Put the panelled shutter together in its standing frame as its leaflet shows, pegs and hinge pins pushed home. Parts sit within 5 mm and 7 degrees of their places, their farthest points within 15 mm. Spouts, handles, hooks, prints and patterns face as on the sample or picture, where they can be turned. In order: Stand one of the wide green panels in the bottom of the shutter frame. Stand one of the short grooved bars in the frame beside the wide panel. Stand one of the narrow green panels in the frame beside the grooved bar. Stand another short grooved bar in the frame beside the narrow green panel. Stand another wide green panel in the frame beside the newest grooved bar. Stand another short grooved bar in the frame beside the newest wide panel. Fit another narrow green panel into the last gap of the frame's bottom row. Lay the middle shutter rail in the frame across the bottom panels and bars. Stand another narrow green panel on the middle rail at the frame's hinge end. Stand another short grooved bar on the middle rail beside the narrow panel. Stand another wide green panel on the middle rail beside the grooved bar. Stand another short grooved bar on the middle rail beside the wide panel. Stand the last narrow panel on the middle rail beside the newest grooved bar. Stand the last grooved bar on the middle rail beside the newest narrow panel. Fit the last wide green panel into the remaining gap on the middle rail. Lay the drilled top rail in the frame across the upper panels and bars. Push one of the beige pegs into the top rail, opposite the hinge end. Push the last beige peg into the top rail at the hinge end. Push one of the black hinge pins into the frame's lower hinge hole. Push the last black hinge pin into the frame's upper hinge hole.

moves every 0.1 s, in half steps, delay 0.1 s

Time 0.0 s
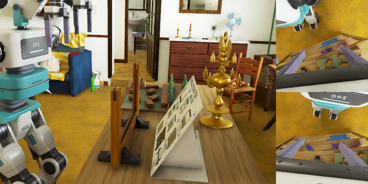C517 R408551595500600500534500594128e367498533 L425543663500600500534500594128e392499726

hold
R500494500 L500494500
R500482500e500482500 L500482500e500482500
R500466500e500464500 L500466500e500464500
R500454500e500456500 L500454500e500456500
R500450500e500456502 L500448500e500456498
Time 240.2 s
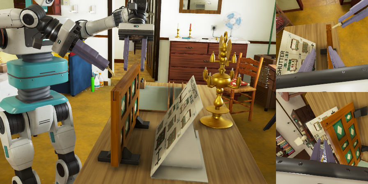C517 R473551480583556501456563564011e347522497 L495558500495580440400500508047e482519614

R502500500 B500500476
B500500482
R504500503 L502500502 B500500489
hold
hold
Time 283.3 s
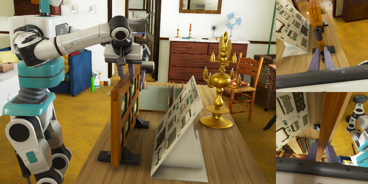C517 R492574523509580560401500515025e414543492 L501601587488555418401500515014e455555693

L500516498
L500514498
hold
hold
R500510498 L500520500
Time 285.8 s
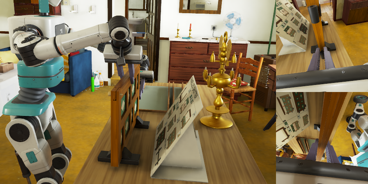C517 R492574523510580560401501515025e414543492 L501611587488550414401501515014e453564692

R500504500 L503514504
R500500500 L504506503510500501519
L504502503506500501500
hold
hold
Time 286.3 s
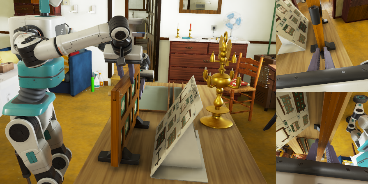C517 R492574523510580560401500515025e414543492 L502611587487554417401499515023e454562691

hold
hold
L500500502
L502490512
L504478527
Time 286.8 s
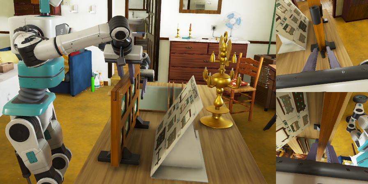C517 R492574523510580560401500515025e414543492 L502611588487555417401499515033e454561692

L506474549500494500500
L503480569500490500500e485480581
L502492589500484500500
L503500599500480500500
L502506605502478502500
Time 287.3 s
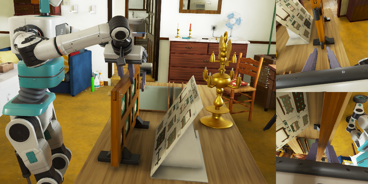C517 R492574523509580560401500515025e414543492 L503606606496555417400500504033e451557709

L500506605502476502500
L500504603500476500500
L502506605500478500500
L502506605502478500500e442484569
L502504605502478502500
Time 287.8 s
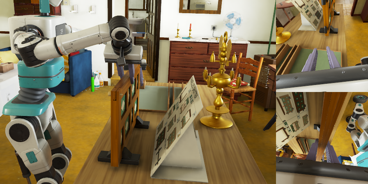C517 R492574523509579560401500515025e414543492 L503607635515556418402500482033e437555734

L502504605500478502500
L502506605500478500500
L502506605502478500500
L500506607502476500500
L500506607502476500500
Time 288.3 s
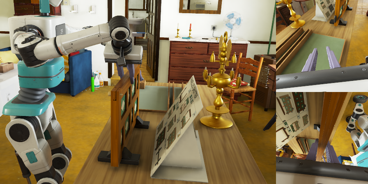C517 R492574523509579560401500515025e414543492 L503608665532557424408500460033e419552749

L502504607502478500500
L502504605500478502500
L502506607500476502500
L502506609502476500500
L502504609502478500500
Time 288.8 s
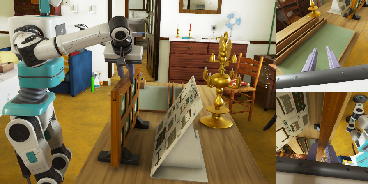C517 R492574523509579560401500515025e414543492 L503610695548558434419499441033e402550757

L500504607502478500500
L500506607502476500500
L500506603500476500500
L502504593500480500500
L505506571502484500500
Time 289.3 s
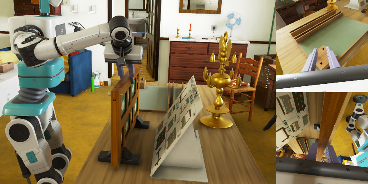C517 R492574523509579560401500515025e414543492 L503611724561558446434500425033e391547759

L508512545502488500500
L514516518
L518516498500498500500
L513510494
hold
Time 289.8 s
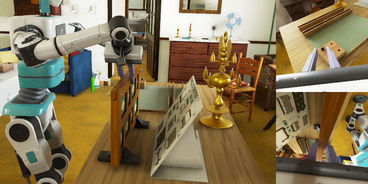C517 R492574523509579560401500515025e414543492 L506614732565558451440500420033e392548759

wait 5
L498500500
hold
hold
hold
L509514493e516500498
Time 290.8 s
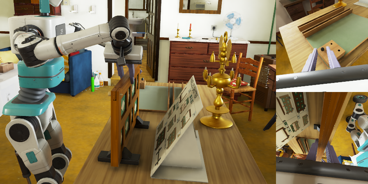C517 R492574523509579560401500515025e414543492 L506614731565558451440500420033e392548759

L520526485
L529528480500498500500
L529532478
L527526481
L520516487
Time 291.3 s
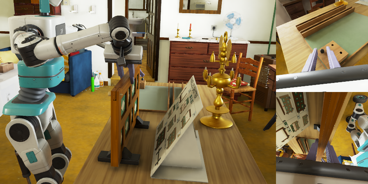C517 R492574523509579560401500515025e414543492 L511620727565558451440500420033e399550757

L509508493
hold
hold
L500500502500500500467
hold
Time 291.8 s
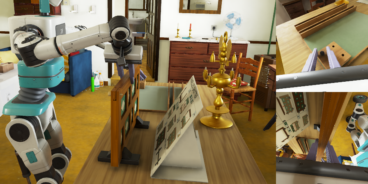C517 R492574523509579560401500515025e414543492 L514622725565558452440500420033e401552757

hold
hold
hold
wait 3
L500498500
L500484500
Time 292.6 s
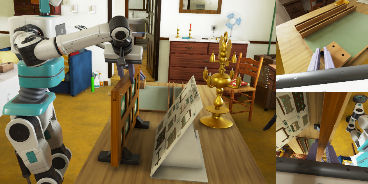C517 R492574523509579560401500515025e414543492 L514622726565558452440500420014e401552757

L502466500
L502454498
L499450492500502500500
L497450473500506500500
L497452449498512500500
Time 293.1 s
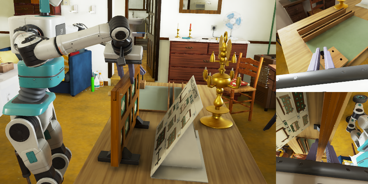C517 R492574523509579560401500515025e414543492 L513612724565559451440500420014e399548758

L494458423498518500500
L493460402500522500500
L492462394500524500500
L492462394500524500500e531486492
Re500494500 L492462394498524500500
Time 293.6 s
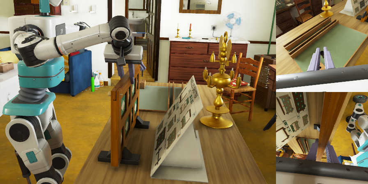C517 R492574523509579560401500515025e414543492 L512600700555558440426500433014e402546757

L492460396498522500500
L492462396500522500500
L492464396500524500500
L492462396500524500500
L489462398498522500500
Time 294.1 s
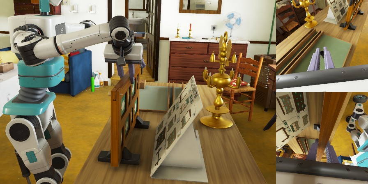C517 R492574523509579560401500515025e414542492 L510590671540559429413500451014e414543752

L489460398498522500500
L491460398500524500500
L491462398500524500500
L491462398500522500500
L489462398498522500500
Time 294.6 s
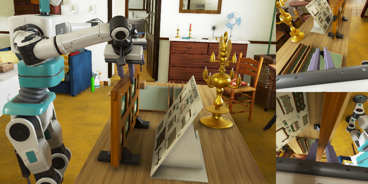C517 R492574523509579560401500515025e414542492 L507579643523559422404500471014e430540742

L489462398498522500500
L491462398500522500500e551480432
L491462400500522498500e553476422
L491462400500522498500
L491460400498522500500
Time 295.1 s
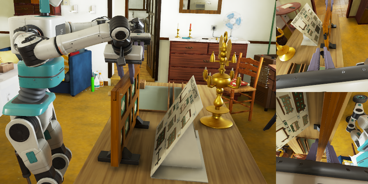C517 R492574523509579560401500515025e414543492 L505569614506559419400500493014e446536723

L491462402498522500500
L490466406500520500500
L492474424500516500500
L495484445498512500500
L498502469498508500500
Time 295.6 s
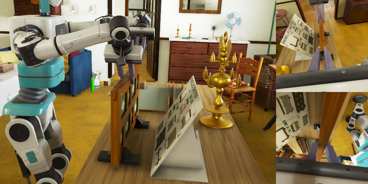C517 R492574523509580560401500515025e414542492 L502560590490558419401499512014e455532698

L500518486
L501516496
hold
hold
L500508500
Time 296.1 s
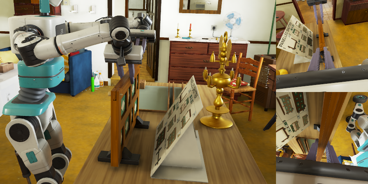C517 R492574523509580560401500515025e414542492 L502562587488558419401500514014e456534693

L498516498502500498500
L498520498
L500518500
L502514502
L502512500
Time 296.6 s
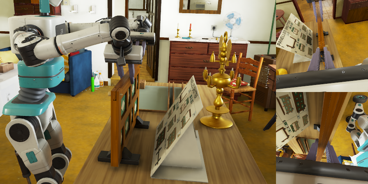C517 R492574523509580560401500515025e414542492 L501566587488559420401500515014e456535693

L502512500
hold
hold
hold
R500504500 L502514500
R500510500 L502522500
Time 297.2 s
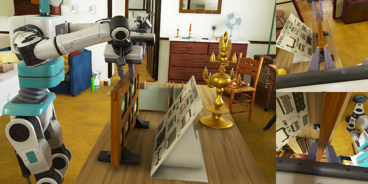C517 R492574523509580560401500515025e414542492 L501566587488558420401500515013e456536693

L502530500
L502534500
L502534500
L502532500
L502528500
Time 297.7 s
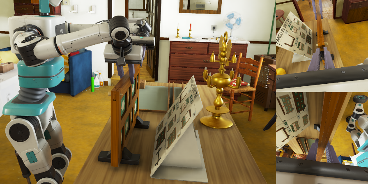C517 R492574523509580560401500515025e414542492 L501571587489558419401500514014e456539694

L502524502
R500512498 L502524502
L502524502
R500514498 L502528502
L501532504
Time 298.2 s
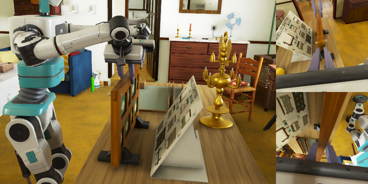C517 R492574523509580560401500515025e414542492 L501574587489557419401501514013e456541695

R498516498 L499538504
L499542504
R498518498 L499548504
L499552506
R498520498 L499554506e500502500
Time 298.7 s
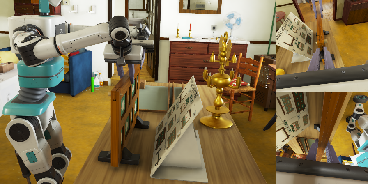C517 R492574523510579560401501515025e414542492 L501574587489555417401501514014e456542695

L499558506
hold
L499560506
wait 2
R500514498 L501542506
R500508498 L501526504
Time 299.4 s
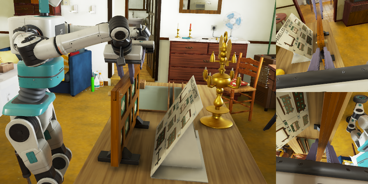C517 R492574523510579560401501515025e414543492 L501574587489554416401501514013e456542696

R500504498 L501514504
R500500500500498502522 L501504504508500499520
L501502504506500501500
L501500504
hold
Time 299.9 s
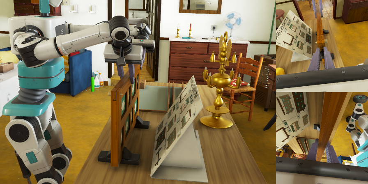C517 R492574523509579560401500515025e414543492 L501574587488558419401500514014e456540695

R500500500 L502500502
R500500500500500500500
R500500498 L500500502
R499490490 L500488512
R496476481 L503474527
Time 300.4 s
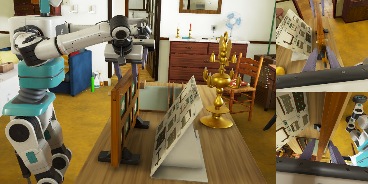C517 R492574523509580560401500515047e414543492 L502574588488559420401500514034e456539695

R493460477 L502458547
R491446475 L498448562
R488430486 L492444572
R482420502 L489450569
R478416511e503466504 L491464553
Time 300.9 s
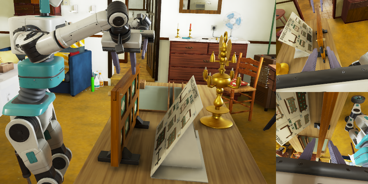C517 R490561518509579560401500515047e417538493 L501562601489559420401500514034e454534705

R478420511e496454503 L496478534
R482436498e492446503 L498490514
R488458482e489448505
R495490463e492462503 L500500500
R501518450e496478503
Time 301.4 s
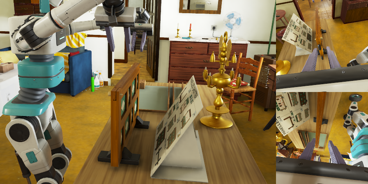C517 R485542518509580560401500515047e416526494 L500556610489559420401500514034e451532711

R505536444e503490504
R507542444e511496508
R506536458e509496507
R505524474
R504510486
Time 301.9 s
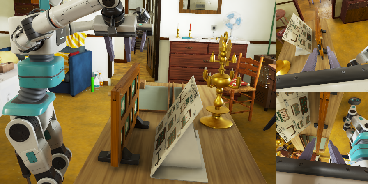C517 R486550504509579560401500515047e417523496 L500556610488559420401500514034e451532711

hold
hold
hold
hold
hold
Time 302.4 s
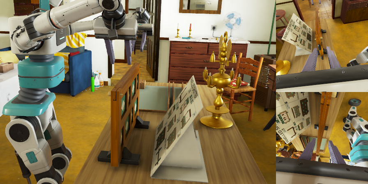C517 R486551502509580560401500515047e418522497 L500556610488559420401500514034e451532711

hold
hold
hold
hold
hold
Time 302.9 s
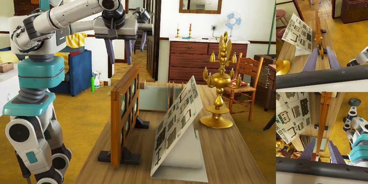C517 R486551502509580560401500515047e418522497 L500556610488559420401500514034e451532711

done
